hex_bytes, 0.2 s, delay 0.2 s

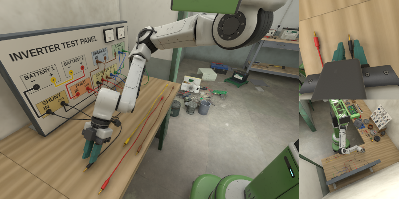R -200 471 288, -27 82 -51, -88 0 47, 24. Base. Camera 518, 3 57 82, 100 -5 0

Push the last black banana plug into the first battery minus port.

7C980684D800800800CDB800800800
